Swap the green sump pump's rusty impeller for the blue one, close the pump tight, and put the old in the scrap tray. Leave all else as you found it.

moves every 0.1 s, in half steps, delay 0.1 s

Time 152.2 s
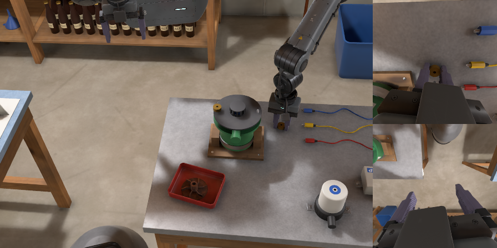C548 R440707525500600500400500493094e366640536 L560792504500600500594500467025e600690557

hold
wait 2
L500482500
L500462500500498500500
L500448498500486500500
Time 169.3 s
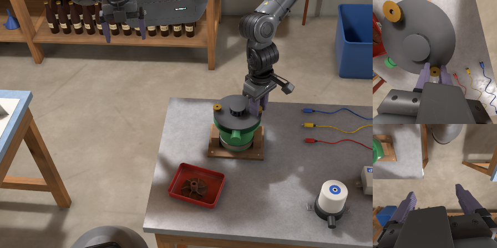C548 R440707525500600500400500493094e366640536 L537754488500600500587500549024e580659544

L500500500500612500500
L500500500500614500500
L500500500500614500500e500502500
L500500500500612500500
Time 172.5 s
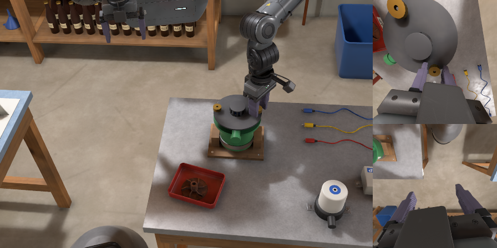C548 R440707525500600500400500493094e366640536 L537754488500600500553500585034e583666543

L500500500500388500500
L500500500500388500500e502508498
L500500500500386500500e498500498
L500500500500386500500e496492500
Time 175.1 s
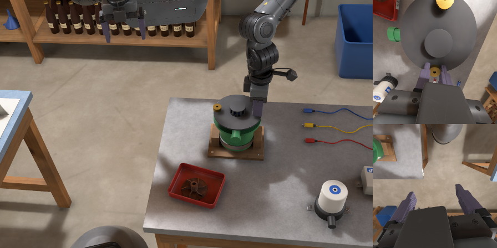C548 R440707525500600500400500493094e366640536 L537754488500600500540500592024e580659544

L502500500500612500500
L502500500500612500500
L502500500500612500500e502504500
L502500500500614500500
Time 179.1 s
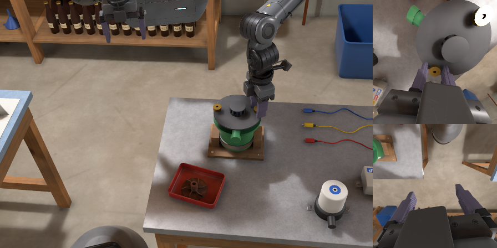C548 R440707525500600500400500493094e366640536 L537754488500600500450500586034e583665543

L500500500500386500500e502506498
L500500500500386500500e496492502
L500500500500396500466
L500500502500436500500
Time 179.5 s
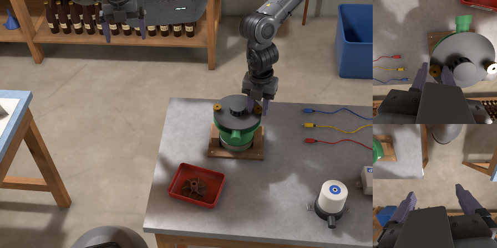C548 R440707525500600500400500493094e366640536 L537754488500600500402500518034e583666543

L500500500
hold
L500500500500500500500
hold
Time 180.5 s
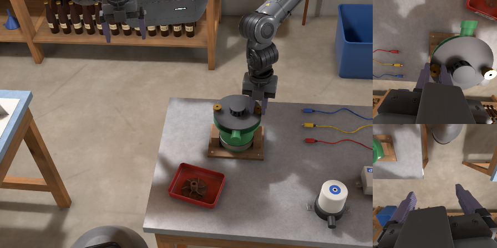C548 R440707525500600500400500493094e366640536 L537754488500600500410500545024e582663543

L500500500500612500500e490484501
L500500500500612500500
L500500500500614500500
L500500500500614500500
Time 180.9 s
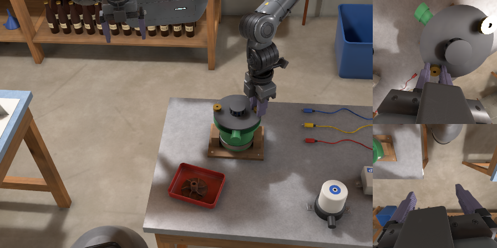C548 R440707525500600500400500493094e366640536 L537754488500600500476500597024e581661544

L500500500500612500500
L500500500500612500500
L500500500500612500500e498502498
L500500500500612498500e502508496
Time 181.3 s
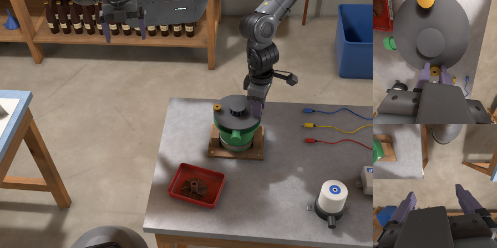C548 R440707525500600500400500493094e366640536 L537754488500600500559500581024e580660544

L500500500500612498500
L500500500500614500500e500500498
L500500500500614500500
L500500500500612500500
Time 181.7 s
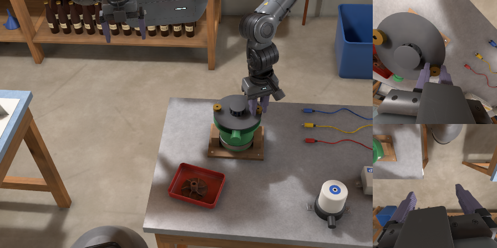C548 R440707525500600500400500493094e366640536 L537754488500600500600500507024e580660544

L500500500500612500500e498500500
L500500500500614500500e504508500
L502500500500612500500
L502500500500612500500e500500500
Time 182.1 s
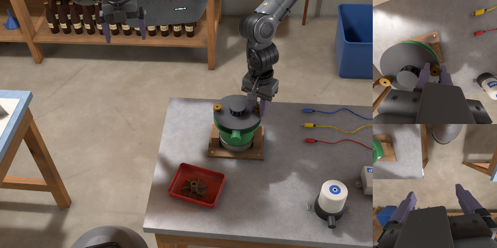C548 R440707525500600500400500493094e366640536 L537754488500600500570500429024e580660544

L502500500500612500500e502504498
L502500500500612500500
L502500500500614500500
L502500500500608500500e500504500
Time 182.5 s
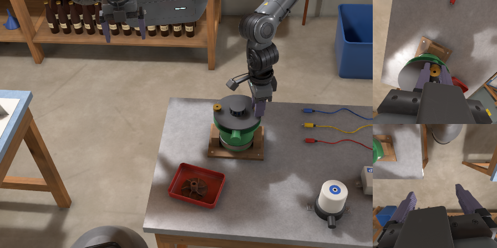C548 R440707525500600500400500493094e366640536 L537754488500600500493500400024e580659544

L500500500500568500500
L498500500500524500500
hold
L500500500500502500500
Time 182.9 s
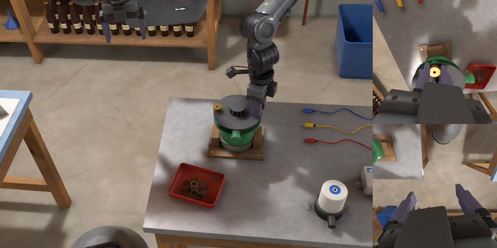C548 R440707525500600500400500493094e366640536 L537754488500600500454500411024e580660544

hold
hold
L500500500500500500510
hold
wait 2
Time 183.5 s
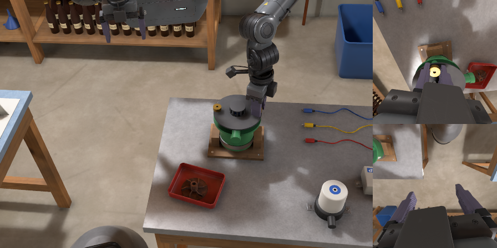C548 R440707525500600500400500493094e366640536 L537754488500600500453500412025e580660544

hold
hold
L500500500500492500500
L500500500500452500500
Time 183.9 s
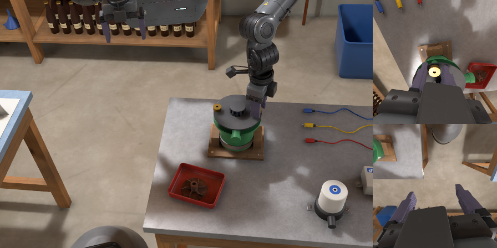C548 R440707525500600500400500493094e366640536 L537754488500600500455500411034e580660544

L500500500500408500500
L500502502500390500500
L500500500500388500500
L500500500500386500500e504510498
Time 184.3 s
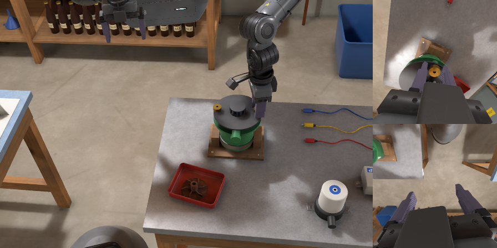C548 R440707525500600500400500493094e366640536 L537754488500600500530500405034e582664543

L500500500500386500500
L500500500500388500500
L500500500500388500500e500502498
L500500500500386500500e496490500
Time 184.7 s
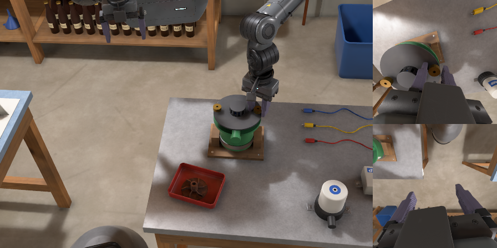C548 R440707525500600500400500493094e366640536 L537754488500600500593500462034e583666543

L500500500500394500466
L500500500500436500500
L500500500500478500500
hold
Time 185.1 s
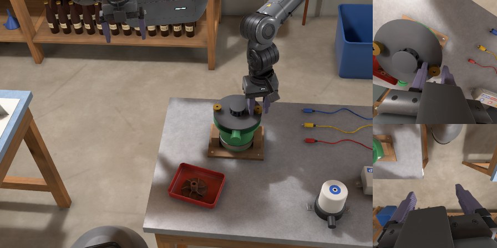C548 R440707525500600500400500493094e366640536 L537754488500600500599500513034e583666543

hold
hold
L500500500500508500500
L500500500500544500500
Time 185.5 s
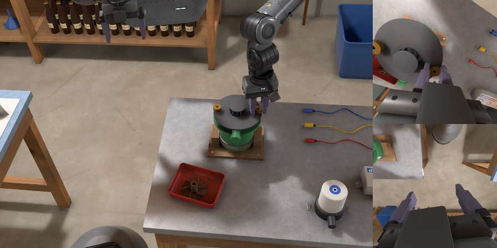C548 R440707525500600500400500493094e366640536 L537754488500600500599500511024e583666543

L500500502500582500500e492486502
L500500502500598500500
L502500500500602500500
L500500500500602500500e492484500
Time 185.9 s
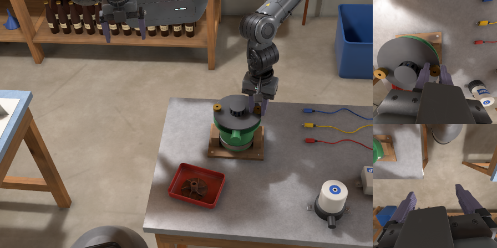C548 R440707525500600500400500493094e366640536 L537754488500600500579500438025e582664543

L500500500500600498500
L500500500500602500500
L500500500500602500500
L500500500500602500500e492482504
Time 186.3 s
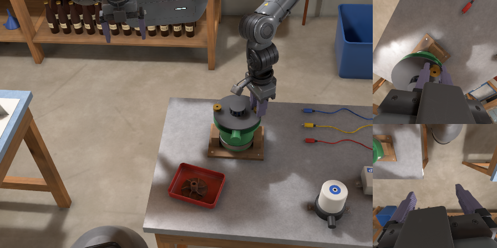C548 R440707525500600500400500493094e366640536 L537754488500600500524500403025e580661543

L500500500500596500500e498496502
L500500500500560500500
hold
L500500500500506500500
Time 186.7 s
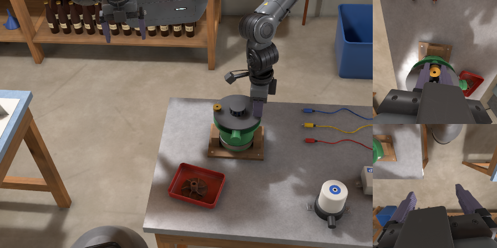C548 R440707525500600500400500493094e366640536 L537754488500600500479500402024e580660544

hold
L500500500500502500515
hold
hold
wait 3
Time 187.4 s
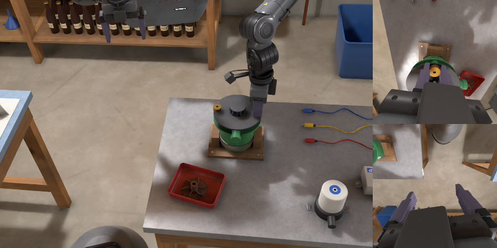C548 R440707525500600500400500493094e366640536 L537754488500600500478500402038e580660544

hold
hold
L500484500
L500464500500500500540
L500442500500500500540
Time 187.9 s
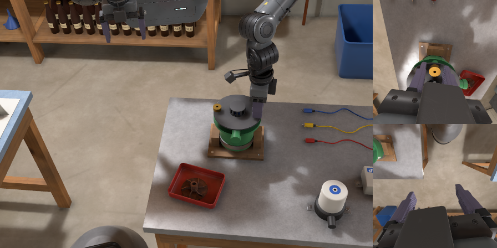C548 R440707525500600500400500493094e366640536 L537752488500600500478500402039e580659545

L500426500500500500540
L500418500500500500540
L500420500502500500540e483458519
L500434500502500500540e477456519
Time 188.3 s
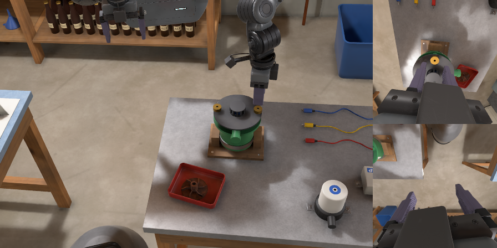C548 R440707525500600500400500493094e366640536 L537735488500600500478500403039e578651549

L500454500500500500540e483468515
L500476500500500500540
L500492500500500500530
hold
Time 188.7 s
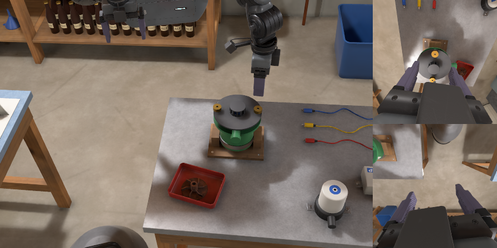C548 R440707525500600500400500493094e366640536 L537726488500600500478500403082e576647551

L500502500
hold
hold
hold
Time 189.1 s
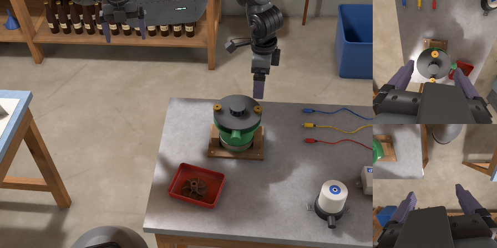C548 R440707525500600500400500493094e366640536 L537727488500600500478500403094e576647551

hold
hold
hold
hold
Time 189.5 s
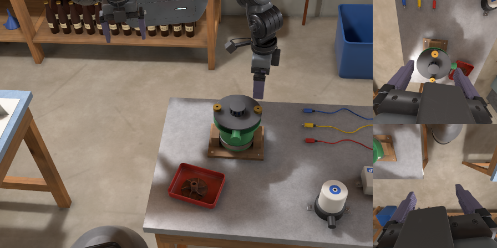C548 R440707525500600500400500493094e366640536 L537727488500600500478500403094e576647551

hold
hold
hold
hold
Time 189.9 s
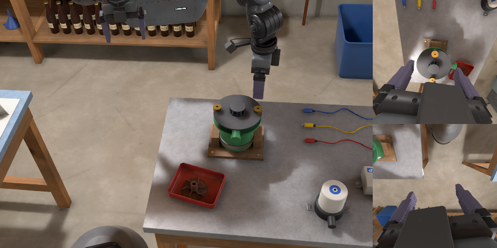C548 R440707525500600500400500493094e366640536 L537727488500600500478500403094e576647551

done
